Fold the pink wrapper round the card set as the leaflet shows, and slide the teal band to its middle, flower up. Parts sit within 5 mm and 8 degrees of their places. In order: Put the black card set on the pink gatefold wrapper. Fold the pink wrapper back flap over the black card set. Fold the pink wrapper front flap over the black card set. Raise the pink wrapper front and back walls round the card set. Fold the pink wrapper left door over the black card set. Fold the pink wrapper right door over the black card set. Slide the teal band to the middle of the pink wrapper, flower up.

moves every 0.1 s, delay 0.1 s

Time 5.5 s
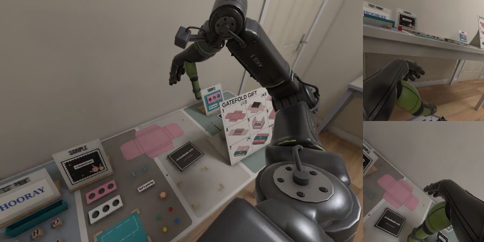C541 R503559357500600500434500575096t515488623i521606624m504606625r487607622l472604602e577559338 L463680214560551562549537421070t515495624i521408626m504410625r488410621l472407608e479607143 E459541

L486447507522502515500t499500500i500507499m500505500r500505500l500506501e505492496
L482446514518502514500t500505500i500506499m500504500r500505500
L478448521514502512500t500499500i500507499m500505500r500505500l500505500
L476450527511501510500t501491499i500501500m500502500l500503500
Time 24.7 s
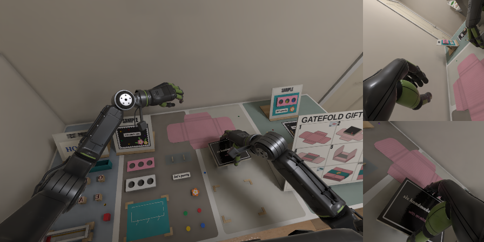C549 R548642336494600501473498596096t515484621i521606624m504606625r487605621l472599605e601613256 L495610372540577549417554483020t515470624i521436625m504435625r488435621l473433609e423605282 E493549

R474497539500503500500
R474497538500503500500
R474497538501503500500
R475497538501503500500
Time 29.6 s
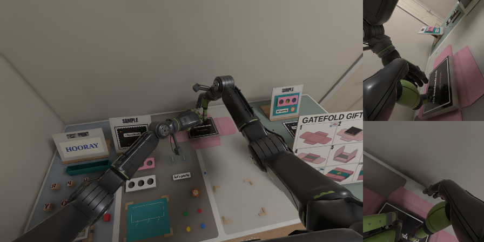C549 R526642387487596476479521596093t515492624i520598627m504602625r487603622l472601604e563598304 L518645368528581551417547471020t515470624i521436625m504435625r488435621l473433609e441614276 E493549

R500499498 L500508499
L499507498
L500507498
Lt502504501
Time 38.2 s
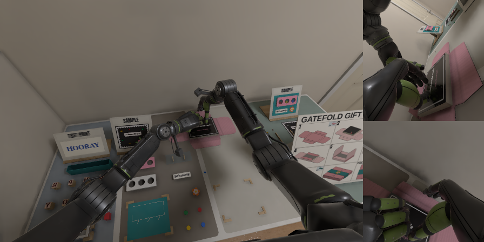C549 R527642384488597479479518596089t515492624i520598627m504593625r487603621l472601604e567603302 L518647370529580553417548472016t513467623i521436625m504435625r488435621l473433609e443613279 E493549

Rm500489499
Rm500495500
Rm500502502 Lt511532503
Rm499507503
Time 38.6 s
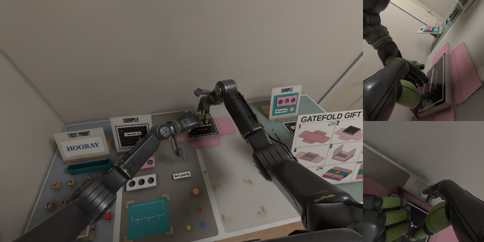C549 R527642383488597478479519596081t515491624i520598627m505578623r487603621l472601604e567603302 L518647371529580553417548472016t513467623i521436625m504435625r488435621l473433609e443613279 E493549

R501504502m499511503
R500499508m499515503
R499498514m499517503
R499509517m499515501
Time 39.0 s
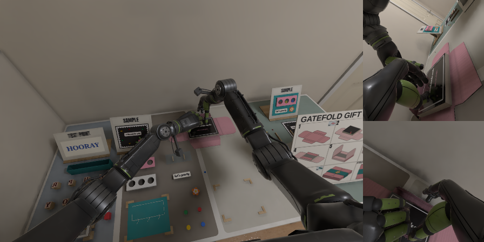C549 R527641384488597478479519596084t515491624i520598627m504584625r487603621l472601604e566602303 L518647371529580553417548472016t513467623i521436625m504435625r488435621l473433609e442613279 E493549

R498517516m500514499
R499519509m500508499
R500515501
R503509493
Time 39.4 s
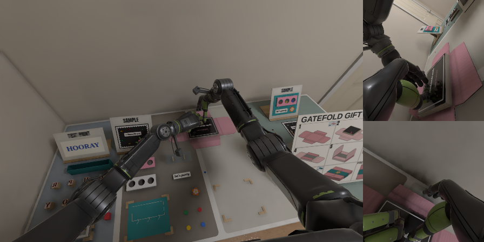C549 R527647389488596476479521595094t515491624i520598627m504603626r487603621l472602604e562598306 L519647370529580553417548472016t513467623i521436625m504435625r488435621l473433609e442613279 E493549

R504503487
R504498485
R503496485500500499500i501505499 Lt512532503
R503493485501500497500i501506498
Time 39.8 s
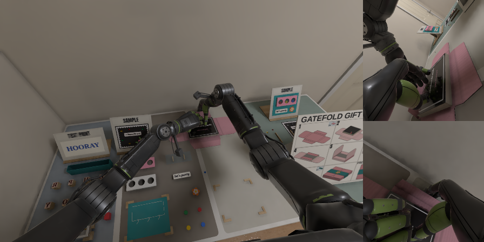C549 R527648384488597477479520596094t515491624i520599626m504603626r487603621l472602604e565603302 L518647370529580553417548472017t513467623i521436625m504435625r488435621l473433609e442613279 E493549

R502491485501500497500
R502490484502500496500 L498522497
R502492482502500495500i500499500
R502497481502500494500i500498501m501497500 Lt512533502
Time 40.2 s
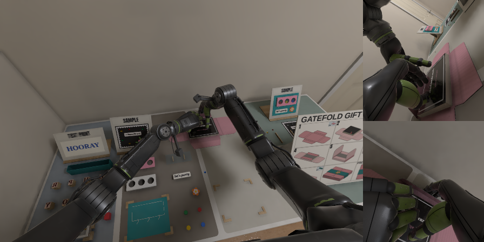C549 R529644377493598480480518596096t515492624i521605624m503605625r487604621l472602604e570607297 L518647370529580553417548472017t513467623i521436625m504435625r488435621l473433609e442613279 E493549

R502502482503500494500m501496500
R502507486503500495500
R501511490502500496500m500496500
R501512496m499500500 Lt512532503
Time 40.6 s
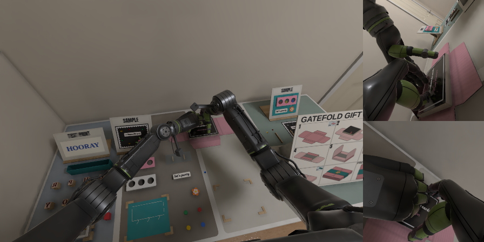C549 R529644369501599485482515597096t515492624i521603625m504602625r487603621l472602604e573611291 L518647370529580553417548472017t513468622i521436625m504435625r488435621l473433609e442613279 E493549

R500510499500500498500m500501500
R500507501 Lt513531503
R500506503 Lt513530503
R500506506m500503501 Lt513530504
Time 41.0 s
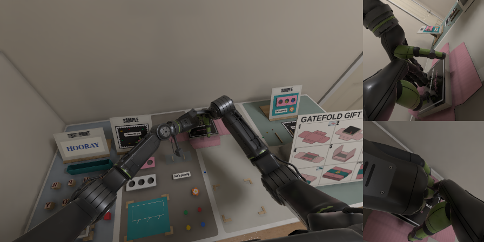C549 R530647368504599487482513598095t515492624i521603625m504601625r487603621l472602604e573613289 L518647371529580553417548472017t513468622i521436625m504435625r488435621l473433609e442613279 E493549

R499504509m499504501 Lt513529504
R498500512
R497495516m499508500 Lt514529503
R496489522
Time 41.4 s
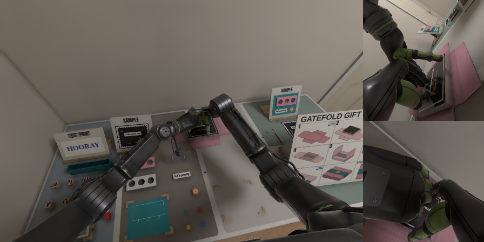C549 R529646371504599487482514597096t515492624i521603625m504602626r487603621l472602604e571610293 L518647371529580553417549472016t513467623i521436625m504435625r488435621l473433609e442613279 E493549

R496483522500500501500m500501500 L498523497
R500477510503500501500m500498500 Lt513530503
R504476495508500501500e515503493
R510486480517500503500
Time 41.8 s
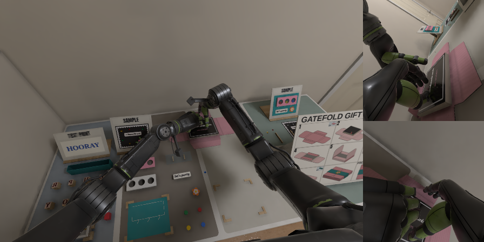C549 R528638377503599490482511598096t515492624i521603625m504604626r487603621l472602604e572608295 L518647370529580553417549472015t513466622i521436625m504435625r488435621l473433609e443613279 E493549

R513496471524500505500 Lt513532503
R514501466528500506500
R514501466529500506500 L499522497
R513502466529500506500 Lt514532503
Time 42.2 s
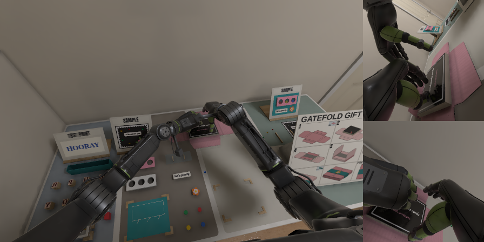C549 R533635365496597526483474595096t515492624i521603625m504603626r487603621l472602604e586619270 L518647370529580553417549472016t513466622i521436625m504435625r488435621l473433609e442613279 E493549

R511504469527500505500
R508510478519499503500
R505514489511499502500
R502511497
